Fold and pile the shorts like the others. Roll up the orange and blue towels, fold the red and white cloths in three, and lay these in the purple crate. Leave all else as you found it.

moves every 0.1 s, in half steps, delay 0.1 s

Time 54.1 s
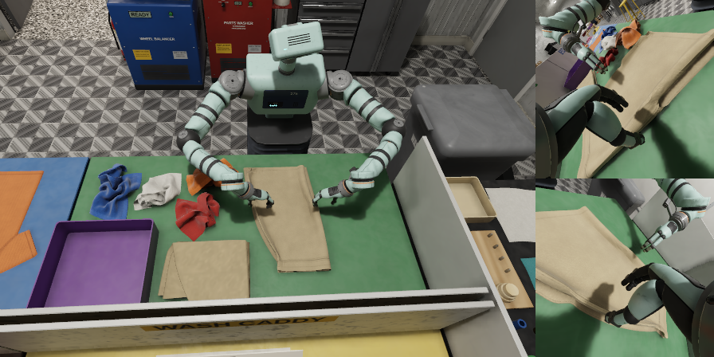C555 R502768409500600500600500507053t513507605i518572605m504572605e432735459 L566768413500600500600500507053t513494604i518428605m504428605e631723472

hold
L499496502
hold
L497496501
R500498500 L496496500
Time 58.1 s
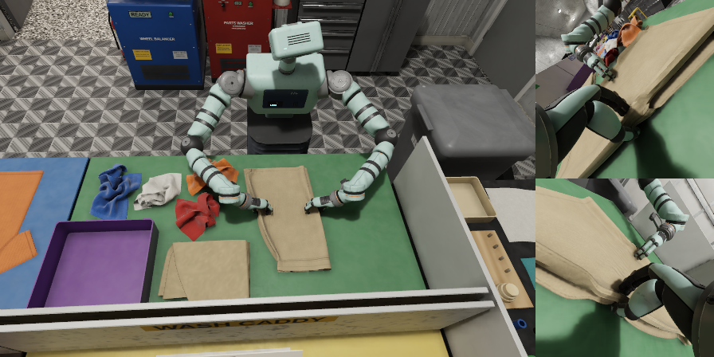C555 R505785410514599501599486506026t513522604i518561605m504560605e433749464 L558784414486599499599514507030t512481604i518438605m504439605e628736473

R502506501501500494500t500503499i500497499m500498499 L494502499499500506500t504469485i499521492m500512496
Rt501513496i500491498m500496498 L497498501499500506500t503478489i500516494
R504506502501500494500t502524492i499485496m500493498 L499500502500500504500t502483492m500507498
R505504503501500494500t503531486i499480493m500490496 L499500502500500504500t502483491i499516494
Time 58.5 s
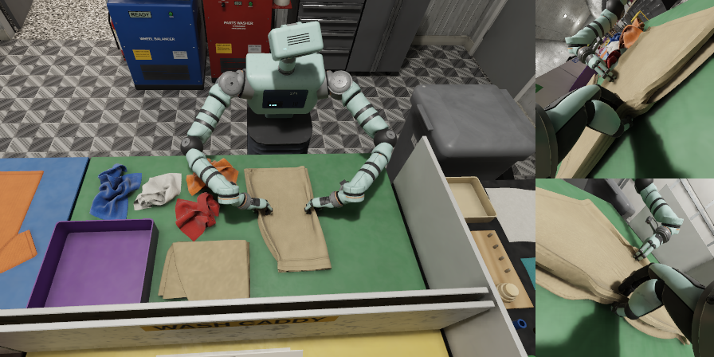C555 R505785410517599501598483506019t513525603i518556604m504556605e432750464 L557785413482598499598518507001t514461599i518449603m503448602e628738473

R505500503500500496500t503525487i499483493m500490496 L496500503500500504500t501483491i498516494m500506499
Rt503523488i500483493m500491497 L495500502t501482490i498518493m500507498
R504500502t503523487 Lt502480489i499520492m501508498
R505500503t503524486i498482492m500491497 L496500503t503479488
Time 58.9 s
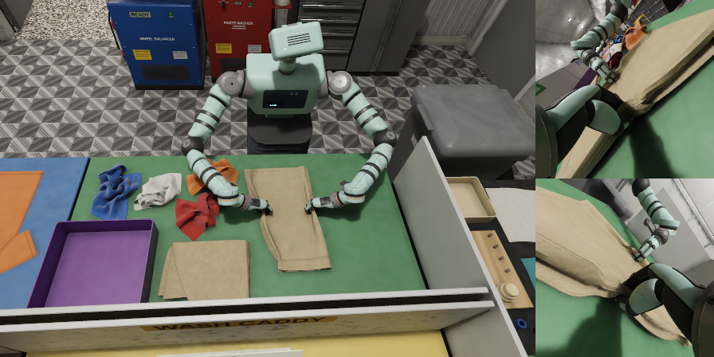C555 R506785410520598501598480506002t514535601i518550603m504550603e433751465 L556785413479598499598521507000t514461600i517448604m503450603e628739473

Rt502526485m500490496 L496500503t503478487i499521491m501508497
R504500502i493485493 L495502502t503477487m500509496
Rt503528485i492486494m501488496
Ri494484493 Li496520491
